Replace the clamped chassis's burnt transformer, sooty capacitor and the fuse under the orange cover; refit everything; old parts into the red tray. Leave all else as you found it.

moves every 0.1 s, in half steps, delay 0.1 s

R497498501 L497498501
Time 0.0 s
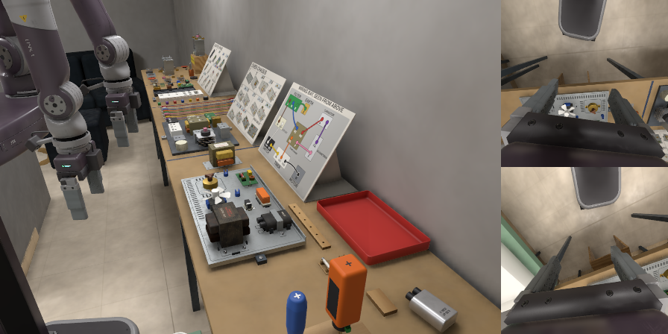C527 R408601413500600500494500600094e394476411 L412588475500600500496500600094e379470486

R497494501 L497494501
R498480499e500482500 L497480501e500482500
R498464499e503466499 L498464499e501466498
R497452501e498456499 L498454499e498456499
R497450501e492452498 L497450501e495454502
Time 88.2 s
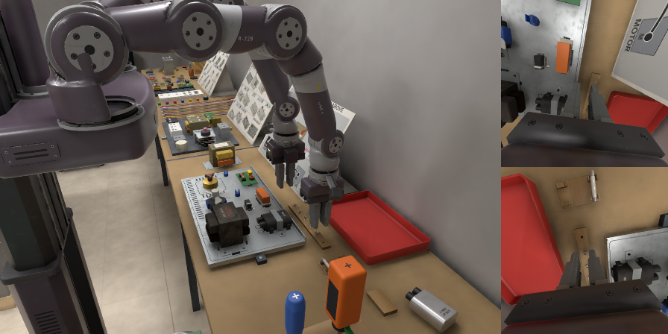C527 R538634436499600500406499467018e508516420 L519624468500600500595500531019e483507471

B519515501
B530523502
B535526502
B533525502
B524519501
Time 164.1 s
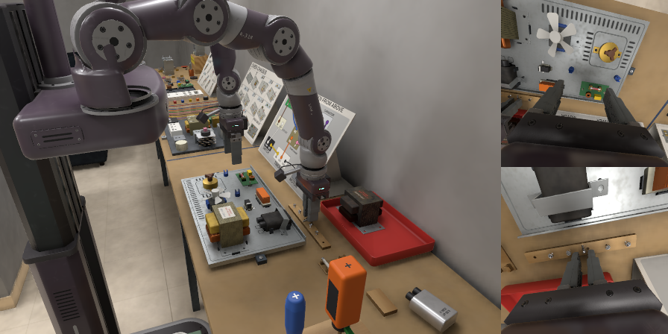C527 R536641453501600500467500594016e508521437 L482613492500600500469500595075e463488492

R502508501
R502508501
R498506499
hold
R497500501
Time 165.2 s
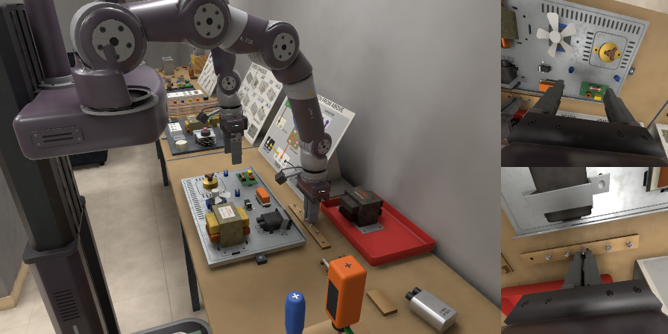C527 R536643453501600500467500594008e507524437 L482613492500600500469500595075e463488492

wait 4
R500494500
R502492501
R510494507
R521496512
R524498514
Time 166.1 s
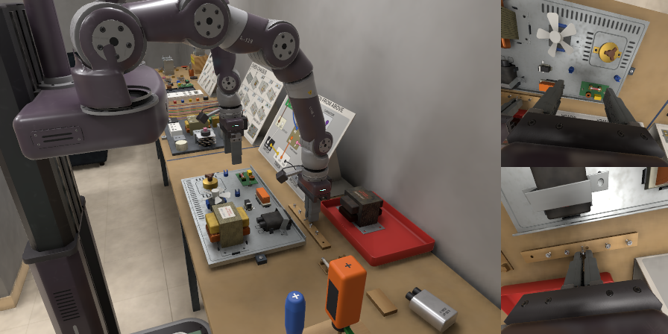C527 R538642454501600500467500594008e508523437 L482613492500600500469500595075e463488492

R523500513501500498500
R513506506
R502510501
R496510498
R492506498
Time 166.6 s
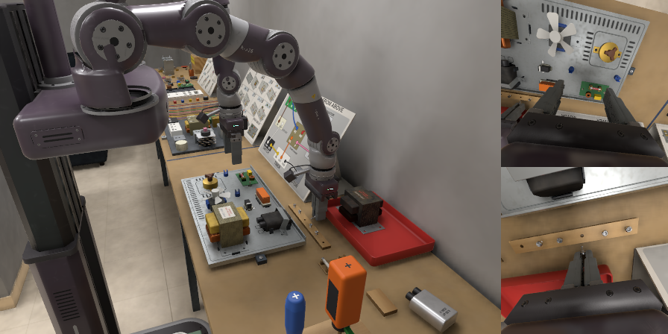C527 R542643457501600500467500594008e507528437 L482613492500600500469500595075e463488492

R490502497
R493500497
R495496497
hold
R495494497
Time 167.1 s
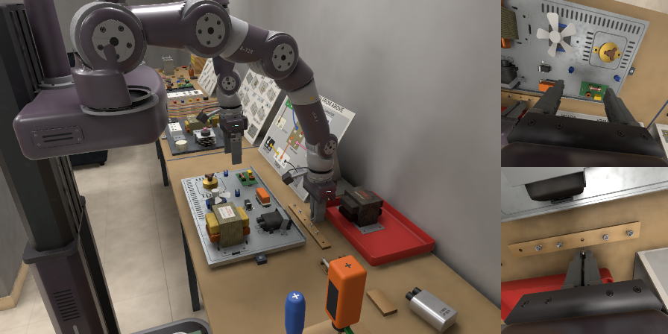C527 R541644456502600501467500594008e507528437 L482613492500600500469500595075e463488492

R494492499
R492492498
R493492497
R491494496
R491494496
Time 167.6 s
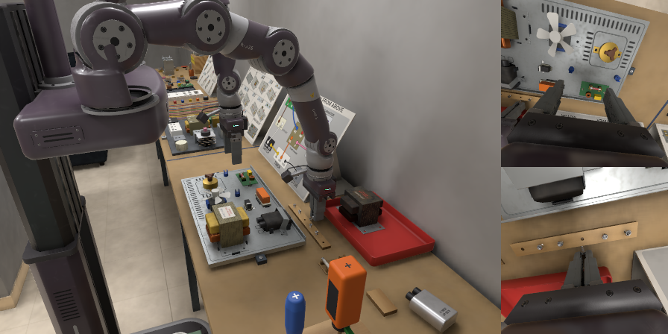C527 R541643456502600501467500594008e507526438 L482613492500600500469500595075e463488492

R490494497
R488496497
R488496497
R495496497
R496498498
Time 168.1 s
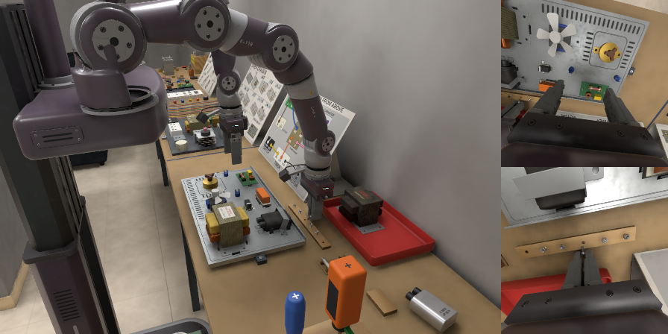C527 R539642456501600501467500594008e507524438 L482613492500600500469500595075e463488492

R496498498
hold
hold
hold
R509498504
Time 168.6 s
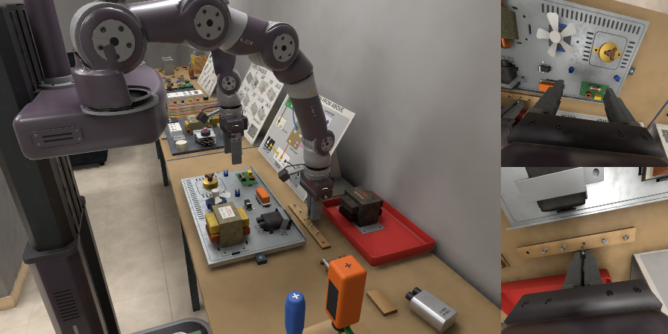C527 R539642455501600501467500594008e507524438 L482613492500600500469500595075e463488492

R520498510
R514502507
R502508501
R496506498
R494502499
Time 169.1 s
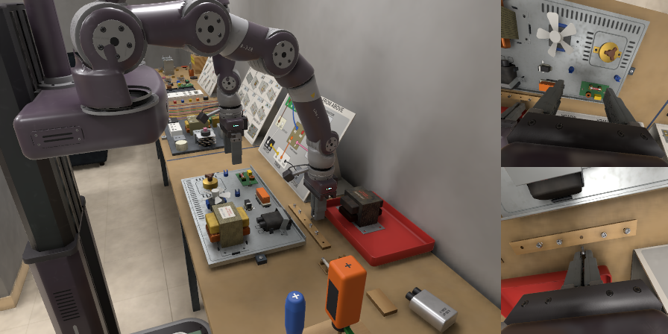C527 R541643457501600500467500594008e507527438 L482613492500600500469500595075e463488492

R494500499
R495498497
R495496497
R495496497
R492494498
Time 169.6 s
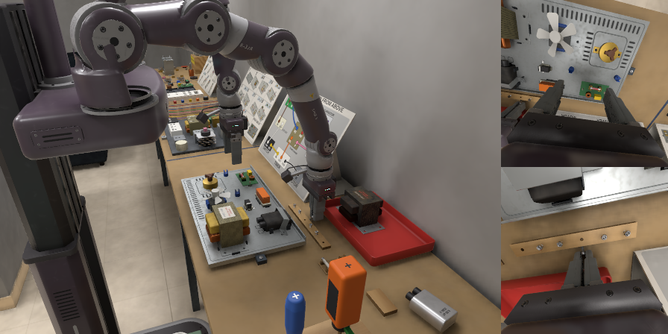C527 R541643456502600501467500594008e507527438 L482613492500600500469500595075e463488492

hold
R490494497
R488494497
R489496495
R491498496
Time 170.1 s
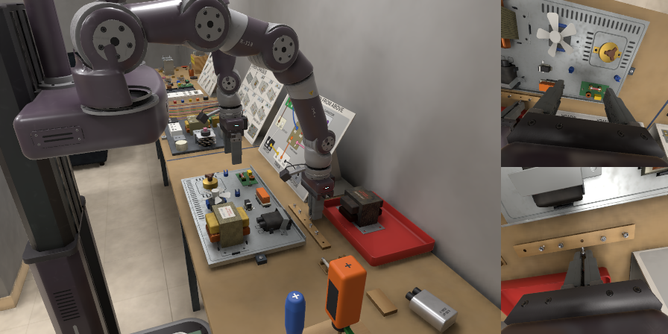C527 R540642456502600501467500594008e507525438 L482613492500600500469500595075e463488492

R491498496
R490498497
hold
hold
hold
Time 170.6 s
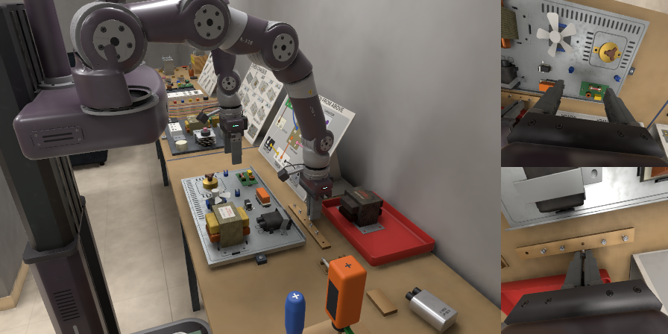C527 R538642456502600501467500594008e507524438 L482613492500600500469500595075e463488492

R495498497
hold
R495498497
hold
R498498499
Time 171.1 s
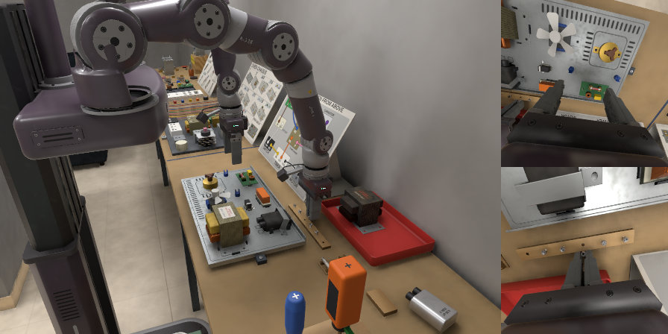C527 R538642456502600501467500594008e507524438 L482613492500600500469500595075e463488492

R500496500
R500488500
R498482499
R492486498
R484494497
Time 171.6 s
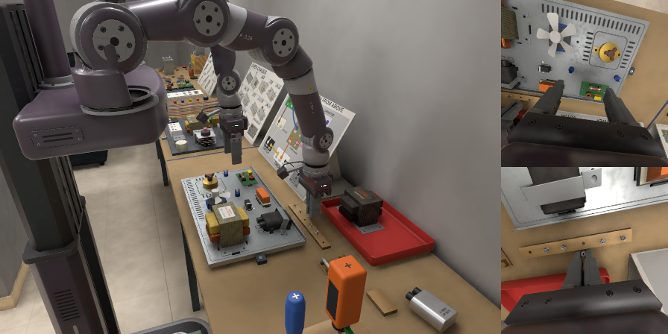C527 R538639455501600501467500594008e507522438 L482613492500600500469500595075e463488492

R482498496
R482500496
R487498498
hold
R498498499
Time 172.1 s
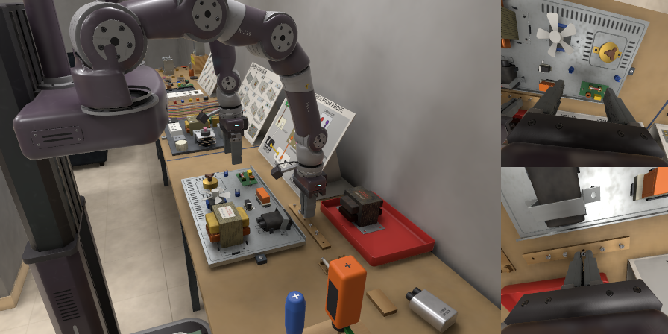C527 R534639455501600501467500594008e507519439 L482613492500600500469500595075e463488492

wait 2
R500502500
R500504500
R500504500
R498506499
R498506499
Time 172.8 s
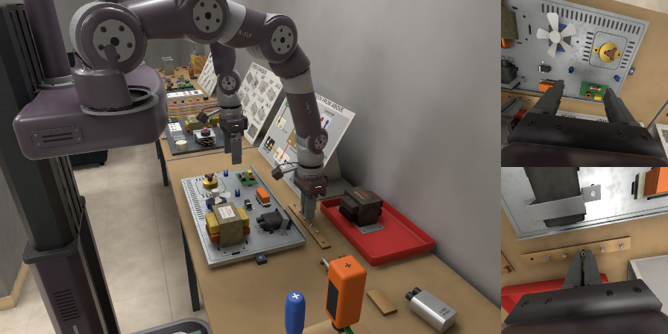C527 R534640455501600501467500594008e507521439 L482613492500600500469500595075e463488492

R500504500
hold
hold
hold
R498498499500500500511
hold
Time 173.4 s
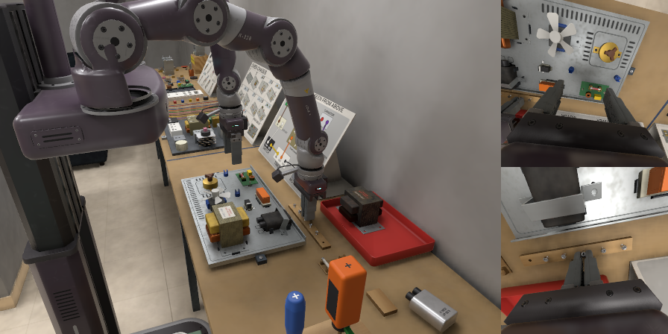C527 R534642455501600501467500594008e507522439 L482613492500600500469500595075e463488492

hold
hold
R495488497
R491470496
R483450494
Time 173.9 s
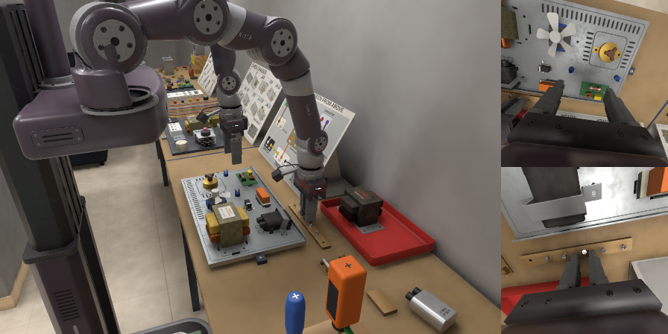C527 R534641455501600501467500594019e507521439 L482613492500600500469500595075e463488492

R473438491
R471438491
R473448491
R479464492
hold
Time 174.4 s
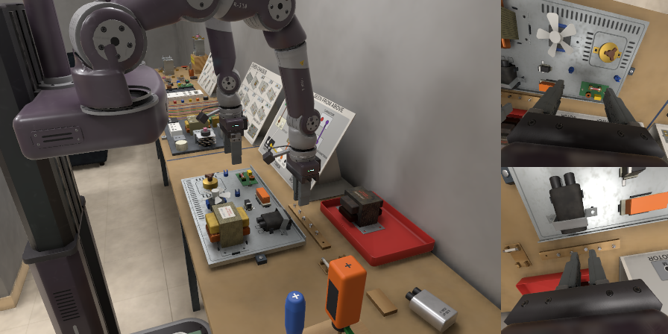C527 R528626453502600501467500594019e505504439 L482613492500600500469500595075e463488492

R496496498
hold
hold
B503497500
B512489501
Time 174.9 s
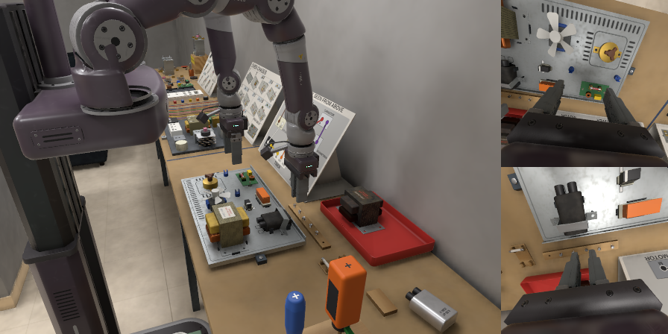C527 R527624452501600501467500594019e505502439 L482613492500600500469500595075e463488492

B523478501
B531471501
L512502493 B534469501
B530472501
B521480501
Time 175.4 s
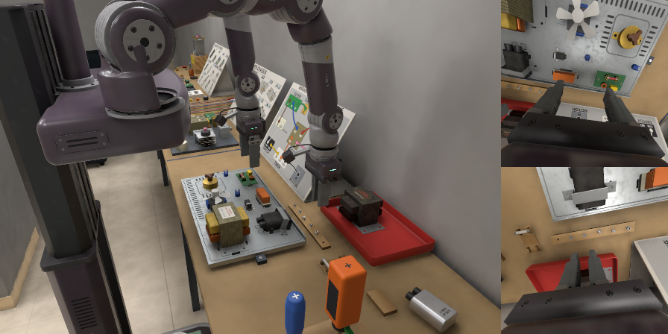C527 R543624445501600501467500594019e521502432 L498613485500600500468500595075e479488485

B509491501
hold
hold
hold
hold
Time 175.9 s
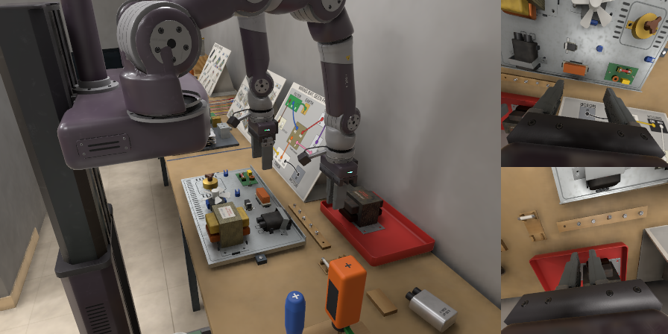C527 R549624443502600500466500594019e527502429 L503612482501600499468501595075e485488482

hold
hold
hold
hold
hold
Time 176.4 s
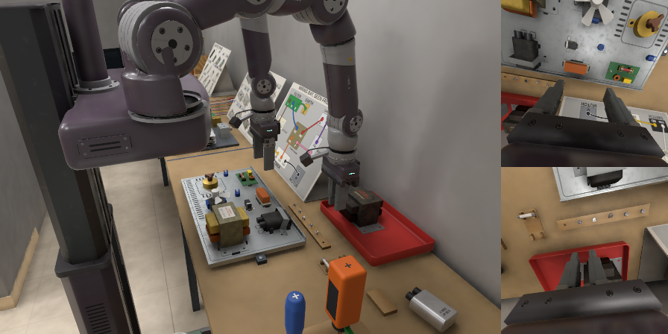C527 R550624442501600501466500594019e527502429 L505613482500600500468500595075e486488482

hold
R501510498e500512500 L501510498e502512501
R501524498e500526500 L500522500e500524500
R498530499e500532500 L498528499e500530500
R497522501e500524500 L498524499e500526500
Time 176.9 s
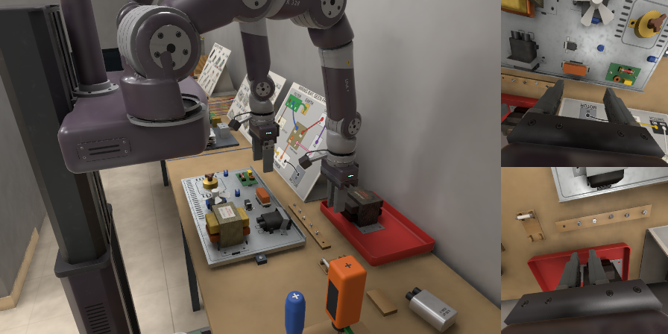C527 R550627442501600501466500594019e527505429 L504615482500600500468500595075e486491482

hold
R498500499
hold
hold
hold
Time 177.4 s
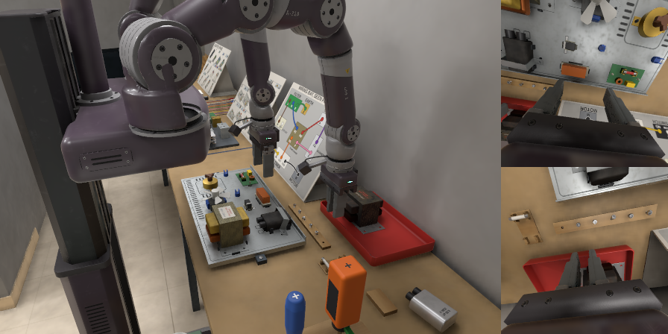C527 R550630442501600501466500594019e527508429 L504619482500600500468500595075e486494482

R490492480
R479486456
R471482437 L496498498
R466478424500502500540 L498500495
R464476418499502502540 L505502476499500506500
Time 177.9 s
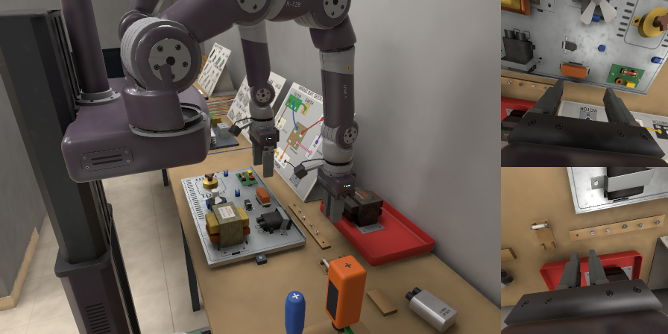C527 R545627432502600501467500594022e528504424 L504619482500600499468501595075e486494482

R463476416499500502538 L514502453498500514500
R462478413 L523504429497500521500
R460478412 L527506411495502524500
R462476413 L529506403495502524500
R463476416499502502500 L529506403494502526500
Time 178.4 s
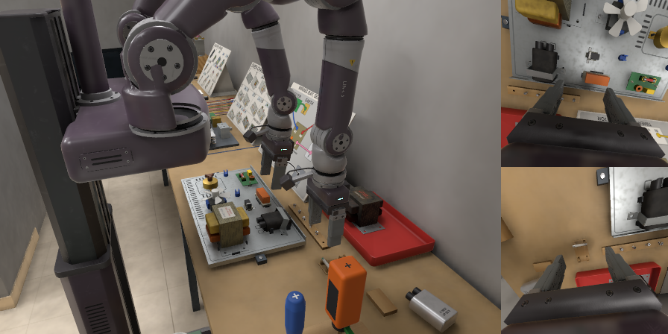C527 R535621408501600501467499594075e530495408 L510620464483599498469497595075e491499472

R462476417 L529512407492502525500
R462478422 L527520417494502522500
R470482434 L516530443495500515500
R477486451 L507534472495500506500
R485490475 L503522490496500503500
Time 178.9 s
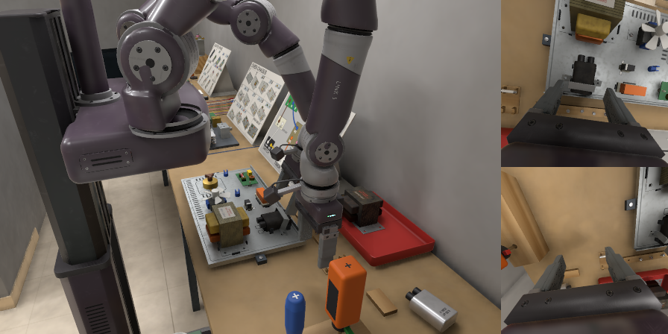C527 R527616387501600501468499595075e528489388 L516626444464593495471494596075e499514460

Re438500504
Re439502511 L497500501
Re439502511
Re440502509
Re440502509
